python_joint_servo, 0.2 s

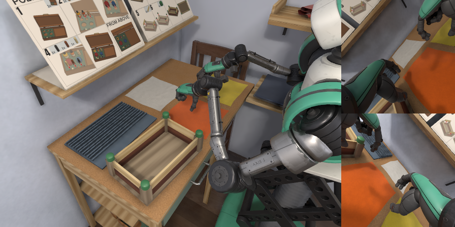R joints 10 43 -10 128 31 -74 19, 473 -222 940, 16 -2 -99, 96 24 15, 49, tips 15 14 124, 24 78 125, 7 78 125, -10 40 66, -22 39 59. L joints 40 17 -48 112 15 -80 28, 496 -26 945, 17 -2 -98, -88 44 -16, 62, tips 15 -8 124, 24 -83 126, 6 -86 125, -10 -40 66, -21 -39 60. Torso joints 286. Base. Camera 177 732 1585, 35 -67 -65, -89 -46 0
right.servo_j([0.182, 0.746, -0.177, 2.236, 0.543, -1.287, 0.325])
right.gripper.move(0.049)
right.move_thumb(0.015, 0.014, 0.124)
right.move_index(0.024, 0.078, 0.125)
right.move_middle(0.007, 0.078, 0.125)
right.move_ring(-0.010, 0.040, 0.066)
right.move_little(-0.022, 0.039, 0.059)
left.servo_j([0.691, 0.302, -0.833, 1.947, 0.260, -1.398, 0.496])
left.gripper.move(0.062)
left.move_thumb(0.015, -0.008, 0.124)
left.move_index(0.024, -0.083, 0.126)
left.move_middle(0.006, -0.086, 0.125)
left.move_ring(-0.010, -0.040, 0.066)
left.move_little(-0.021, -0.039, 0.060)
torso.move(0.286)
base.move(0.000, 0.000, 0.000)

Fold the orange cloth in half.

right.servo_j([0.172, 0.732, -0.199, 2.202, 0.525, -1.268, 0.327])
right.gripper.move(0.048)
right.move_little(-0.021, 0.039, 0.059)
left.servo_j([0.671, 0.297, -0.840, 1.912, 0.264, -1.373, 0.496])
left.gripper.move(0.053)
left.move_thumb(0.015, -0.013, 0.124)
left.move_index(0.024, -0.079, 0.126)
left.move_middle(0.006, -0.081, 0.125)
